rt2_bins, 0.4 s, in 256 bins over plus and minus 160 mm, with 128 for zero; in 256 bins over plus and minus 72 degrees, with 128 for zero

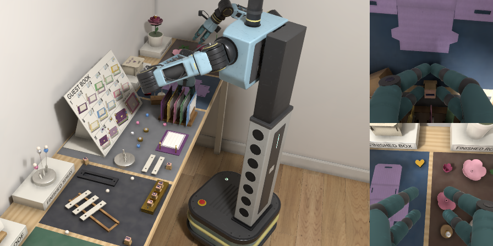R 454 -190 200, 52 25 -82, 42 -91 -1, 33, tips 19 -24 131, 19 24 131, -19 24 131, -19 -24 131. L 306 97 26, -2 3 -100, -90 -43 0, 0, tips 19 5 132, 19 -8 132, -19 -17 131, -19 14 131. Base. Camera -727 1485 1147, 48 -65 -59, -78 -62 4

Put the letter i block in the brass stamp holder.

0 128 128 128 128 128 128 181 128 128 128 128 128 128 128 128 128 128 128 128 138 123 166 128 127 138 255 128 126 127 128 130 126 128 132 127 128 124 127 128 128 128
